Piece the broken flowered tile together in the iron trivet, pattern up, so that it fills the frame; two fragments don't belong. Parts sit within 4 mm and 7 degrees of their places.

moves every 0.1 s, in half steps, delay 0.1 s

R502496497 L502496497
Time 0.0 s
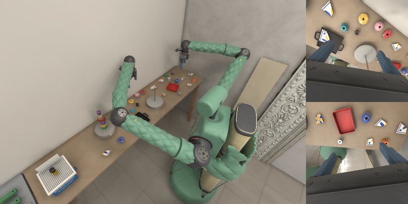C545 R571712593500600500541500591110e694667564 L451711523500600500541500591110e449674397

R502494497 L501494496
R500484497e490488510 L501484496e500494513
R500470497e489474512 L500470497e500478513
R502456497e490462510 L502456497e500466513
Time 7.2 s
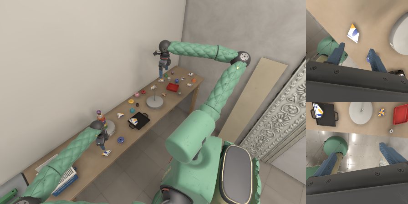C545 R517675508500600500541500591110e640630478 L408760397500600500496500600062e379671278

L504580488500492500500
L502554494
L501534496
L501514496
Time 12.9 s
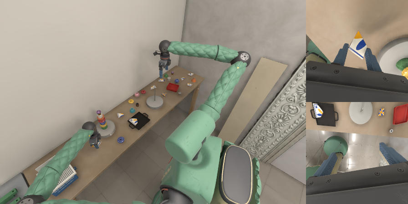C545 R517675508500600500541500591110e640630478 L396761408500600500484500599043e379672287

L606490575500516500500
L607496574500516500500
L610498576501518498500e521504614
L613498576501520498500
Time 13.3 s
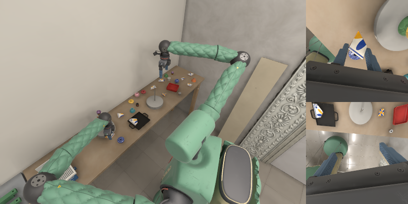C545 R517675508500600500541500591110e640630478 L419760424500600499497501600043e382672308

L609496575502518501500
L610496576502518501500
L610496576501518498500
L610498576501518498500e549512615
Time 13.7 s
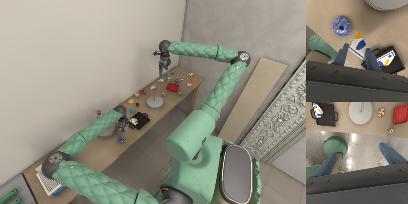C545 R517675508500600500541500591110e640630478 L443760441500600500511500599043e389673331

L608498577500516500500
L607500574502514501500
L601508569503514500500
L583524556501510498500
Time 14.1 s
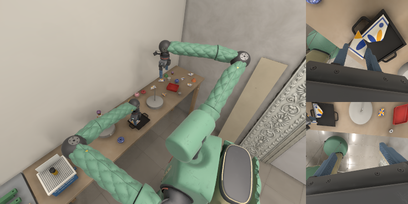C545 R517675508500600500541500591110e640630478 L466761458500600500522500598043e401675353

L560536540500506500500
L534536521
L512526507
L503514500
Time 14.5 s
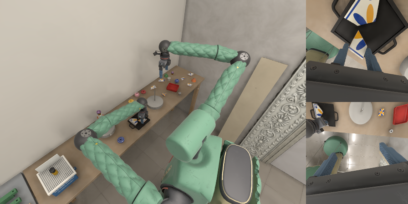C545 R517675508500600500541500591110e640629478 L474769464500600500525501597043e407680362

hold
hold
hold
L499504494
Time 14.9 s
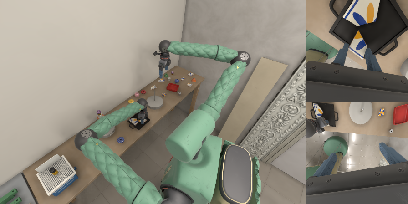C545 R517675508500600500541500591110e640629478 L474770464500600500525500597043e407680362

L496512492
L496514495
L498510496
L498504499
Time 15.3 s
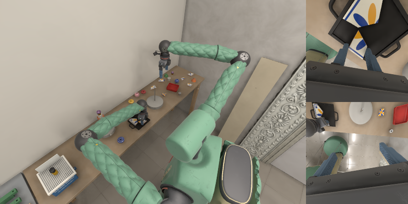C545 R517675508500600500541500591110e640629478 L474773463500600500525500597043e406682362

L497500498
L498502499
L500504497
L501506496
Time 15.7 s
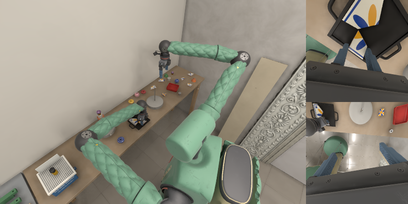C545 R517675508500600500541500591110e640630478 L473774463500600500525500597043e406683362

L501504496
L502502497
hold
hold
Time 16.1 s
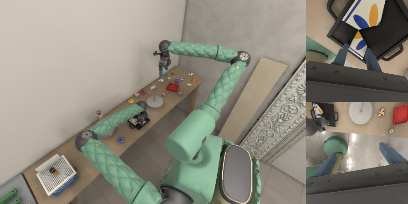C545 R517675508500600500541500591110e640629478 L473775463500600500525500597043e406683362

hold
L501496498500500500510
L501496498500500500509
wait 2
L501498496
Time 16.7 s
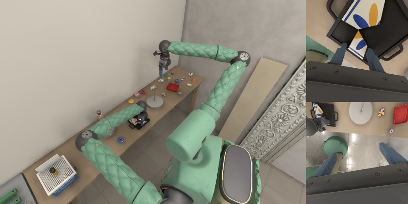C545 R517675508500600500541500591110e640629478 L473775463500600500525500597052e406684362

hold
hold
L501496498
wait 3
R511506506500498500460 L499480494
R523516520500494500460 L497460490
R540532540502488501460 L489438469e485464474
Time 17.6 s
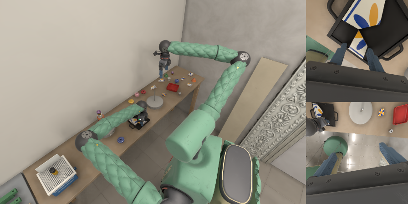C545 R518676509500600499540500592110e642631478 L473773463500600500525500597052e406681361

R555546557502484501460 L476428442e470454450
R568558569500478500500 L462440411e456462426
R572562574501474498500 L452468388e444478405
R572564577501470498500 L445488378e445490398
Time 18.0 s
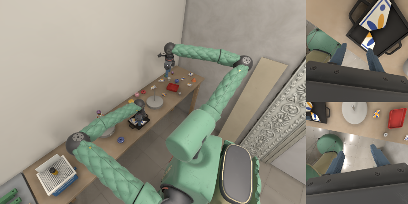C545 R531688522499600499527501596067e650640476 L467761449500600500524500597052e396672344

R576566582501468498500 L443494374e446492389
R576566582503466500500 L446498376e453494389
R578568582503466500500 L446498376e459494386
R578568582501464498500 L446498373e463494379
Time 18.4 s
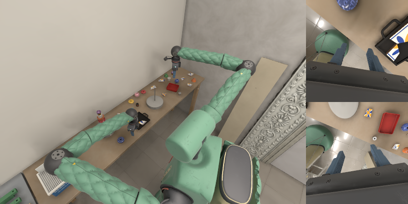C545 R544701538500600499507501600067e654645474 L456760426500600500524500597052e388670325

R577566581501462498500 L444500372e468498373
R577568584503462500500 L442500371e473502364
R576566582503462500500 L444500375e482502365
R577568584501462498500 L444500372e490502362
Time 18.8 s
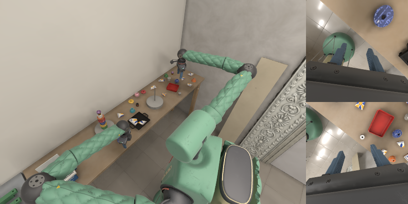C545 R562718558499600500477500597067e658652475 L443760396500600500525500597052e380668288

R577566581501462498500 L446498376e498502360
R576566582503462500500 L446498376e506506356
R577568584503464500500 L444498375e515508351
R577566581501466498500 L446498379e524508355
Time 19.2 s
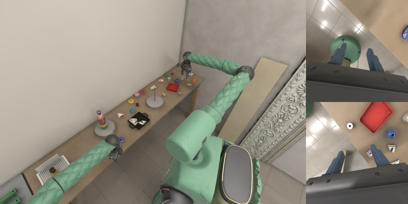C545 R578733576499600500451500587067e657659478 L431760370500600500525500597052e381669255

R576568582501466498500 L448498380e533510357
R571570579503468500500 L456498399500500500500e535512384
R570580576503470500500 L464498415
R560590563501474498500 L475498443
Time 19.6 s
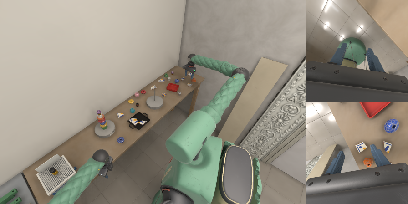C545 R592746591500600499433500574067e654665484 L421760349500600501525499597052e387671232

R545600549501476498500 L483500462
R527592531503482500500 L492500481
R515576516503488500500
R509552504
